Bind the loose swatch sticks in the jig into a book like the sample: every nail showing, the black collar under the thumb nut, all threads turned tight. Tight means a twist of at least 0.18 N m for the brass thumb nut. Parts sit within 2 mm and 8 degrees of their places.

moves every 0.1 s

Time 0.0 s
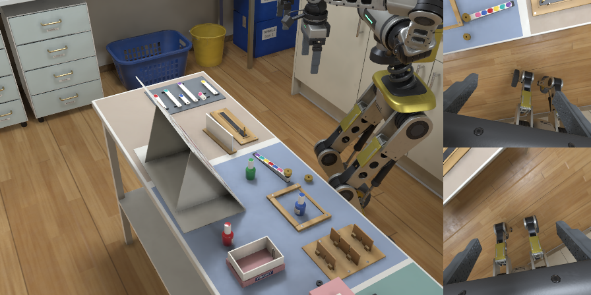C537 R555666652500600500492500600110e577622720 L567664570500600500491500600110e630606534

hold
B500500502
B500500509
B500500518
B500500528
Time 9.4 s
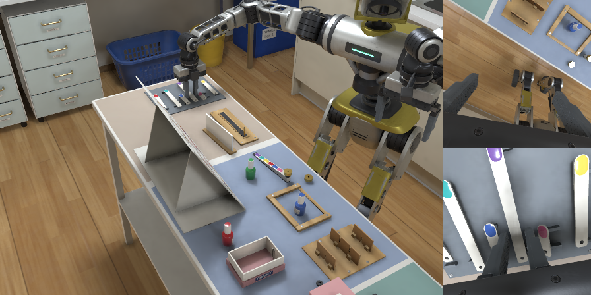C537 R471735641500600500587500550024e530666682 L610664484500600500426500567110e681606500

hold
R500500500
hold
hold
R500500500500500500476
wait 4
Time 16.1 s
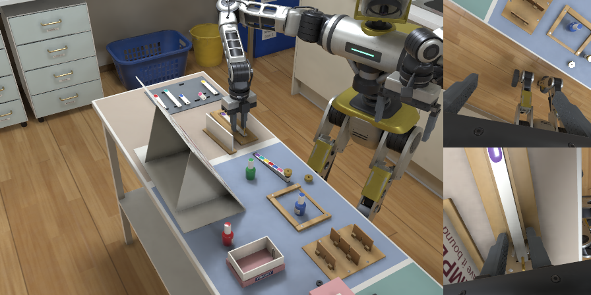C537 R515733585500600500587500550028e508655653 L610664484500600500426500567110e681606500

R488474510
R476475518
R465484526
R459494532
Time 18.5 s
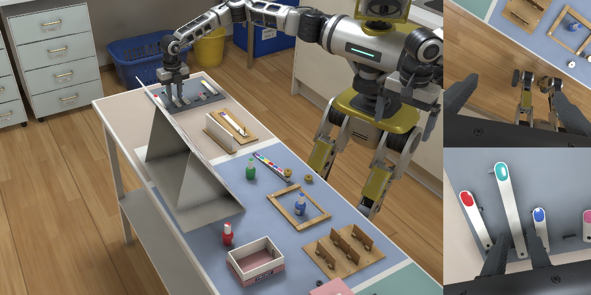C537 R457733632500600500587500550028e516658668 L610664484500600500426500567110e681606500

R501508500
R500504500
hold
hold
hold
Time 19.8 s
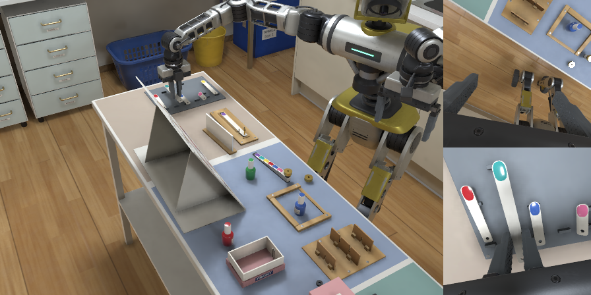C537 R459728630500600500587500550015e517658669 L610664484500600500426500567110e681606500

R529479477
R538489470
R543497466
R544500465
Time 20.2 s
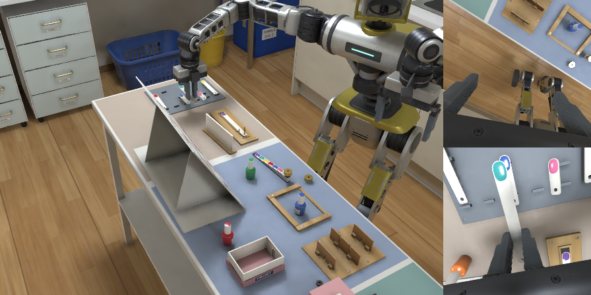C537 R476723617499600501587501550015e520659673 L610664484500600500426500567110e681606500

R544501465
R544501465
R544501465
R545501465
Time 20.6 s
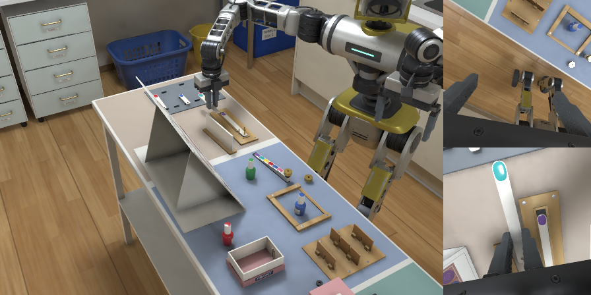C537 R495723601499600501587500550015e518658670 L610664484500600500426500567110e681606500

R544500465
R544500465e483493474 Le500500500
R539504469
R529509477
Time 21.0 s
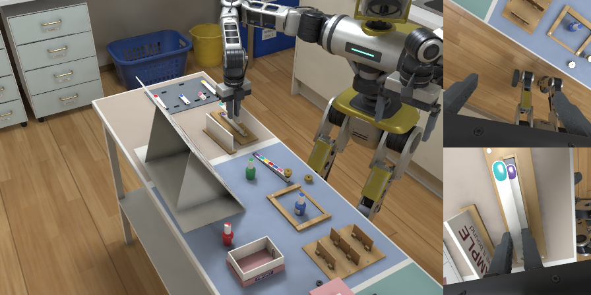C537 R513724587499600501587500550015e511656659 L610664484500600500426500567110e681606500

R518511486
R508507494
hold
R500501500
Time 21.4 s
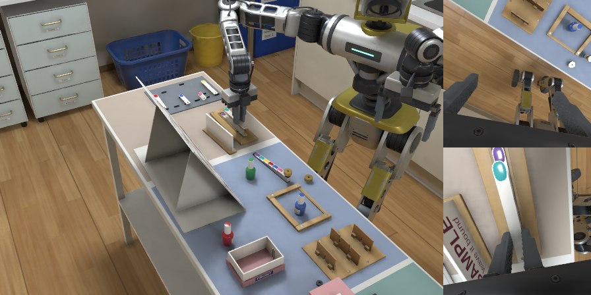C537 R516727585500600500587500550015e509656655 L610664484500600500426500567110e681606500

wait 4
R500501501
R500504501
R500506500
R500508500
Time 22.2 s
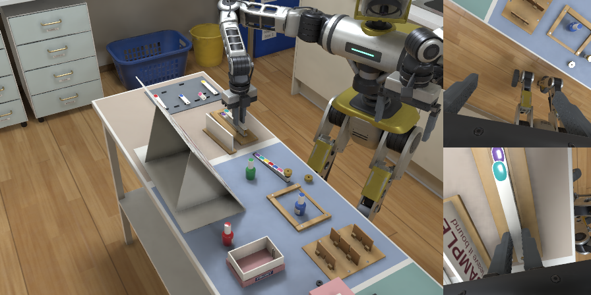C537 R516729585500600500587500550015e509656654 L610664484500600500426500567110e681606500

R500510500
R500511500
R500510500
R500507500
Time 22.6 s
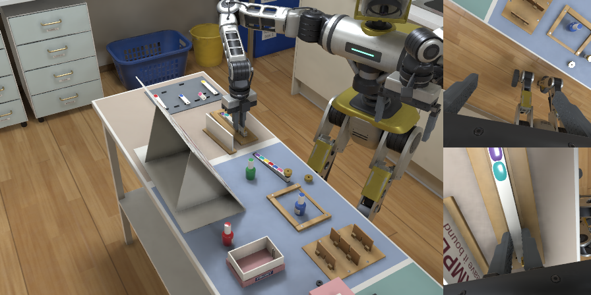C537 R516733585500600500587500550015e508658653 L610664484500600500426500567110e681606500

R500504500
hold
hold
hold
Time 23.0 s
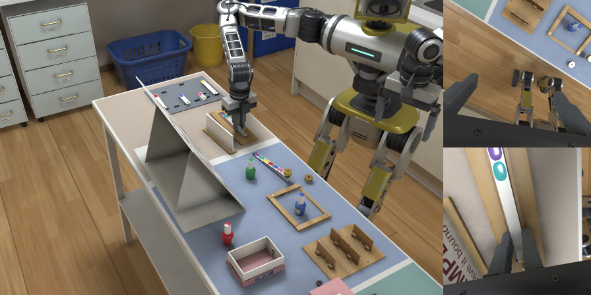C537 R516734585500600500587500550015e508658653 L610664484500600500426500567110e681606500

R500500500501500500513
hold
hold
hold
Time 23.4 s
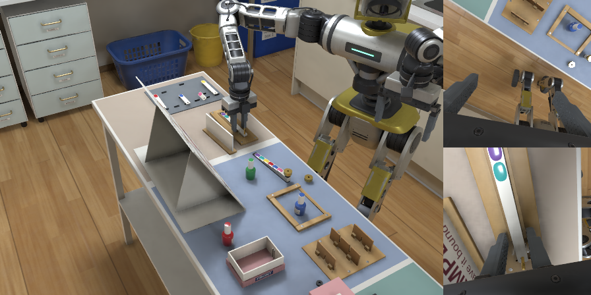C537 R516734585500600501587500550028e508658653 L610664484500600500426500567110e681606500

R500495500
R499485501
R496477510
R492475523
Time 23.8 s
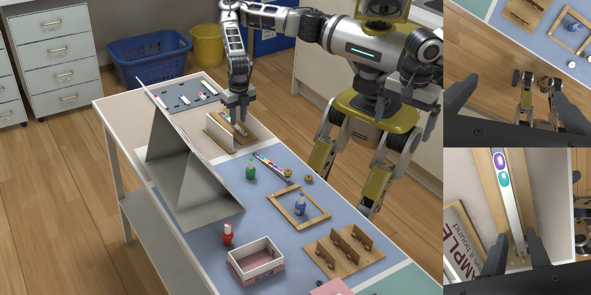C537 R515727588500600501587500550028e509657656 L610664483500600500426500567110e681606500

R487481535
R483491545
R481498550
R480500552500501500500
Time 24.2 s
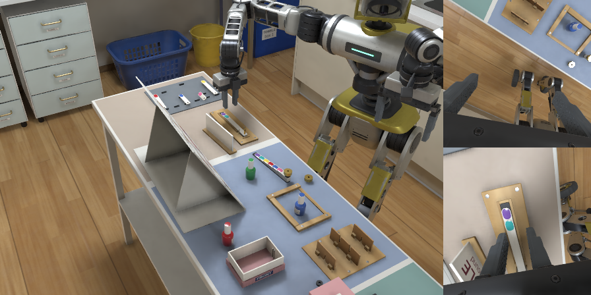C537 R507723608500600501587500550028e522659675 L610664484500600500426500567110e681606500

R480500552e541512537
R480500552500500500500
R481501551
R481501551
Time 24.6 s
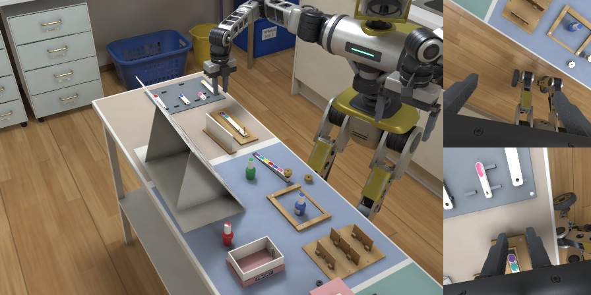C537 R499723630500600500587500549028e539663688 L610664484500600500426500567110e681606500

R480500551e527506514
R480501551e522506510
R483505545e518503508
R488512533e510502504
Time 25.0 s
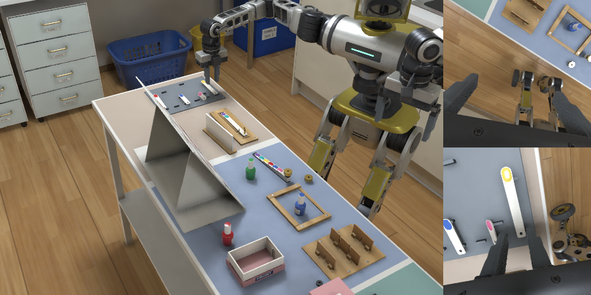C537 R491725651500600500587500549028e549665693 L610664484500600500426500567110e681606500

R492513520e505502502
R496508508e500500500
R499503501
hold
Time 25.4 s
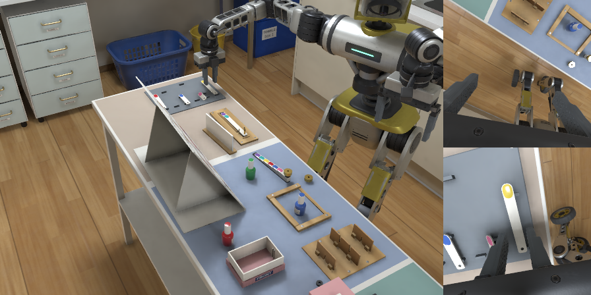C537 R490728654500600500587500549028e550665693 L610664484500600500426500567110e681606500

hold
R500500500
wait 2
R501507500
R501513499
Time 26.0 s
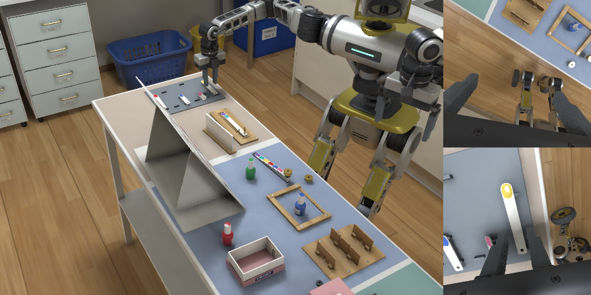C537 R490730654500600501587500549028e549665693 L610664484500600500426500567110e681606500

R500514500
R500512500
R500509500
R500504500
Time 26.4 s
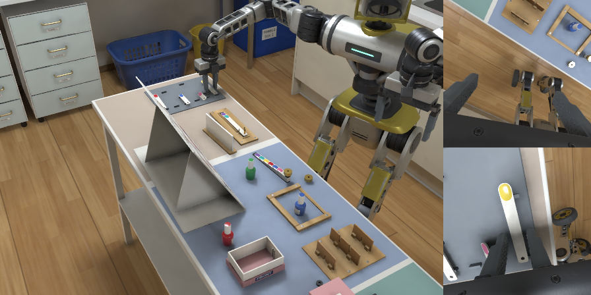C537 R490735654500600501587500549028e549665693 L610664484500600500426500567110e681606500

hold
hold
hold
R500500500500500500472
hold
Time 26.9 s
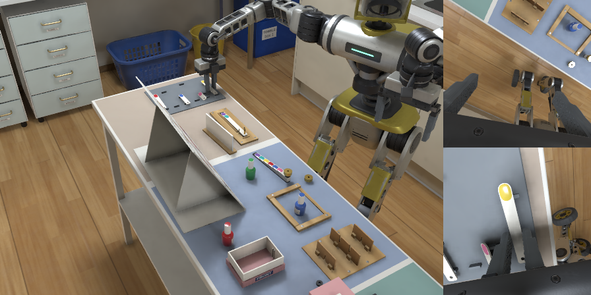C537 R490735654500600500587500549015e549665693 L610664484500600500426500567110e681606500

hold
hold
R500495499
R501486499
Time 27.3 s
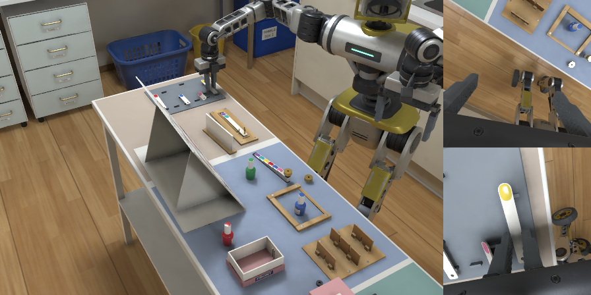C537 R490733654500600500587500549015e549665693 L610664484500600500426500567110e681606500

R504478492e503502501
R508473480
R512478466
R516490455
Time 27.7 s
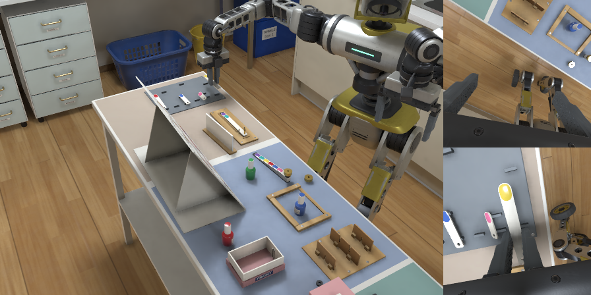C537 R494723643499600501587500549015e548665692 L610664484500600500426500567110e681606500

R518498450e477499489
R519500449
R519499449
R520500448
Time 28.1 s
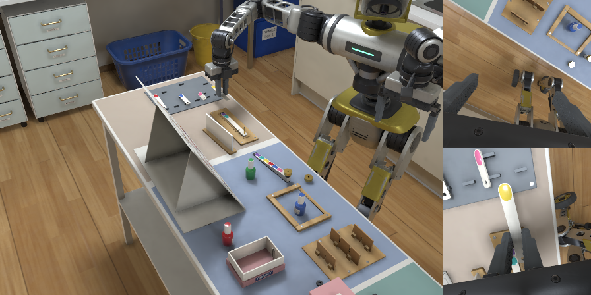C537 R502723621500600501587500549015e536663686 L610664484500600500426500567110e681606500

R520500448
R520500449
R519501449
R519501448
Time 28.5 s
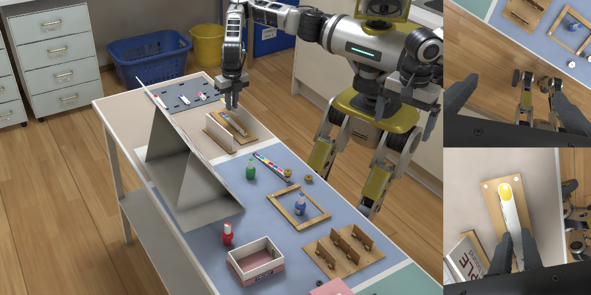C537 R511723598500600501587500549015e519658671 L610664484500600500426500567110e681606500

R517504454
R513509466
R507510479
R503506491
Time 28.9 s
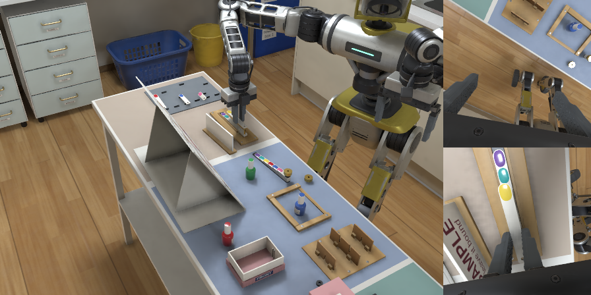C537 R516727585500600501587500549015e509656655 L610664484500600500426500567110e681606500

R500502498
hold
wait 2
R500501501
R501502501
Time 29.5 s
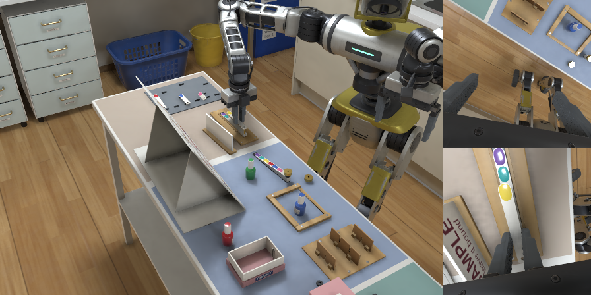C537 R515727585500600500587500549015e509657655 L610664484500600500426500567110e681606500

R501504501
R500505500
R500507500
R500509500
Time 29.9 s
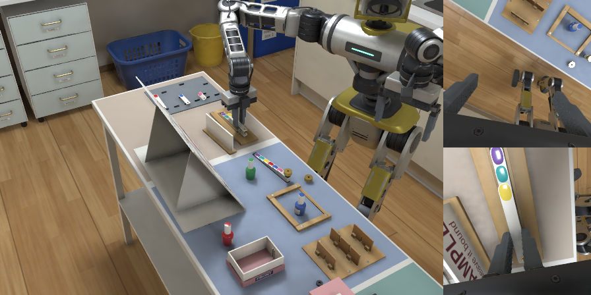C537 R516730585500600500587500549015e509657655 L610664484500600500426500567110e681606500

R500510500
R500509500e498498497 Le500500501
R500506500
R500503500
